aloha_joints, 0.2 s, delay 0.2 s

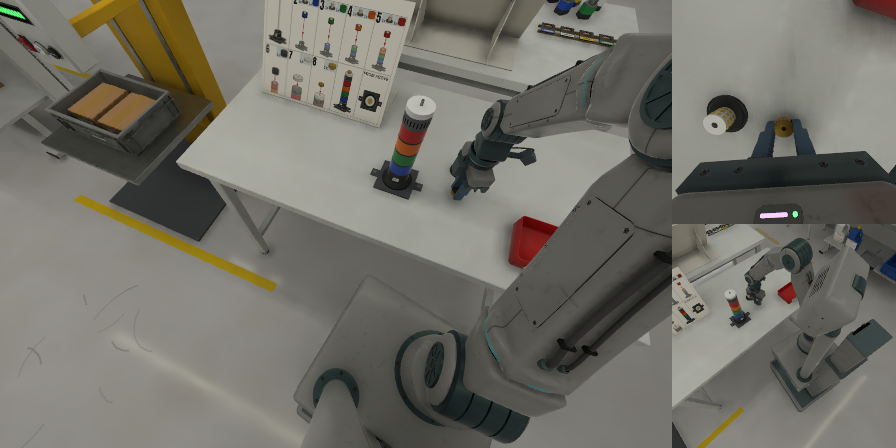R joints -11 22 8 117 -4 41 82, 476 129 797, 0 0 -100, -87 -49 -1, 25. Torso joints 372. Base. Head 33 63. Camera -24 185 1363, 38 25 -89, 54 -84 0
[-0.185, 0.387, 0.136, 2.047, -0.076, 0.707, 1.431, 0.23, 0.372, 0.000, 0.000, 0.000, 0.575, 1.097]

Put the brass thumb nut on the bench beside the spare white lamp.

[-0.186, 0.388, 0.135, 2.048, -0.076, 0.705, 1.432, 0.40, 0.372, 0.000, 0.000, 0.000, 0.575, 1.097]
